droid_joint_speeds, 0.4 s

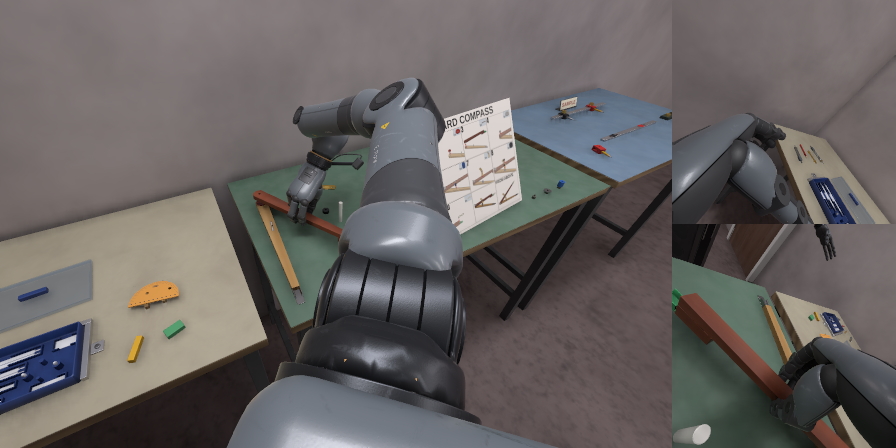R joints 1 101 -37 58 158 -78 -130, 321 -671 46, 17 -5 -98, 29 96 0, 19, tips 17 30 123, 25 65 125, 6 65 124, -14 43 56. L joints -29 25 8 143 -136 40 -110, 448 151 197, 53 -80 -30, -82 -57 7, 96, tips 17 13 122, 29 -106 123, 6 -107 125, -18 -107 121. Torso joints 619. Base. Head -74 42. Camera 73 -81 581, 20 -72 -67, -96 -27 0

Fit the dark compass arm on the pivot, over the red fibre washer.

[0.02, -0.04, 0.00, -0.03, -0.03, 0.00, 0.00, 0.96, 0.000, 0.000, 0.000, 0.000, 0.000, 0.000, 0.000, 0.000, 0.000, 0.000, 0.000, 0.000, 0.00, 0.00, 0.00, 0.00, 0.00, 0.00, 0.00, 0.00, 0.000, 0.000, 0.000, 0.000, 0.000, 0.000, 0.000, 0.000, 0.000, 0.000, 0.000, 0.000, 0.000, 0.000, 0.000, 0.000, 0.00, 0.00]
